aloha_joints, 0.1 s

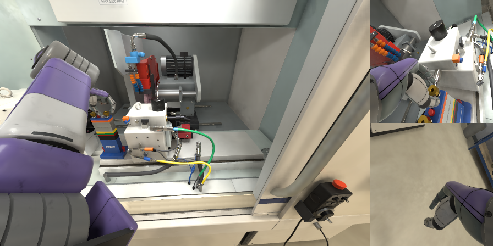R joints -26 11 12 85 -5 -51 33, 59 -372 640, -48 4 -88, 68 -62 -39, 13, tips 14 27 125, 15 67 125, 6 44 74, -10 40 66. L joints 132 50 102 46 -97 -88 -104, 276 703 1185, 0 0 -100, -98 19 0, 35, tips 15 -22 125, 24 -71 125, 6 -72 125, -10 -41 64. Torso joints 540. Base. Head 37 31. Camera 74 55 1458, 68 52 -52, 60 -80 0
[2.304, 0.872, 1.776, 0.802, -1.699, -1.539, -1.821, 0.36, 0.015, -0.022, 0.125, 0.024, -0.071, 0.125, 0.006, -0.072, 0.125, -0.010, -0.041, 0.064, -0.452, 0.191, 0.212, 1.491, -0.095, -0.896, 0.579, 0.14, 0.014, 0.027, 0.125, 0.015, 0.067, 0.125, 0.006, 0.044, 0.074, -0.010, 0.040, 0.066, 0.540, 0.000, 0.000, 0.000, 0.649, 0.549]

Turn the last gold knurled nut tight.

[2.315, 0.698, 1.727, 1.129, -1.596, -1.333, -1.694, 0.36, 0.015, -0.021, 0.124, 0.023, -0.072, 0.125, 0.006, -0.071, 0.125, -0.010, -0.041, 0.065, -0.452, 0.191, 0.212, 1.490, -0.093, -0.895, 0.578, 0.14, 0.015, 0.028, 0.124, 0.015, 0.067, 0.125, 0.006, 0.043, 0.074, -0.010, 0.040, 0.066, 0.540, 0.000, 0.000, 0.000, 0.649, 0.549]
